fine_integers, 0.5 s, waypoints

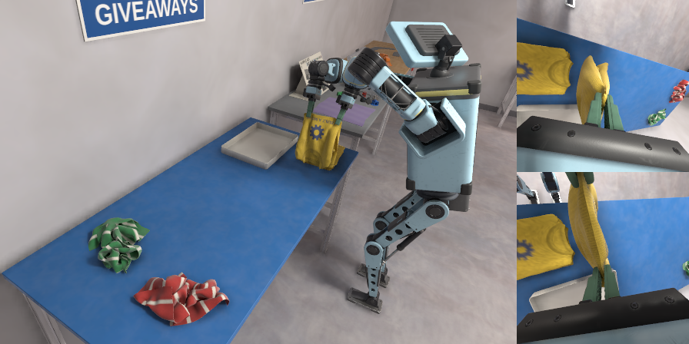R 529 168 1085, -10 37 -92, -5 93 38, 7. L 391 164 1087, 10 37 -92, -6 93 37, 7. Base. Camera 72 1541 1694, 38 -74 -56, -86 -50 8
52946,16847,108550,1077,-29944,-5801,711,39100,16440,108682,-527,29748,5768,709,0,0,0

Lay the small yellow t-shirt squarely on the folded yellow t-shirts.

53849,2246,95400,1097,-29939,-5819,668,39971,1831,95416,-547,29739,5785,694,7,20,0
